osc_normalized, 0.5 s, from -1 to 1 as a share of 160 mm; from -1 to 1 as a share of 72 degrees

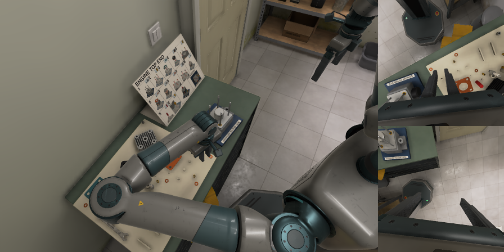R 356 -399 327, 0 0 -100, 0 -100 0, 128. L 438 184 149, 0 0 -100, -1 100 0, 23. Base. Camera 168 412 988, 44 -27 -86, -62 -78 -6

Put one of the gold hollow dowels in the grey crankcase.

[-0.002, 0.001, 0.001, 0.000, 0.000, 0.000, -1.00, -0.013, 0.337, -0.438, 0.003, 0.001, 0.006, 0.64, 0.000, 0.000, 0.000]
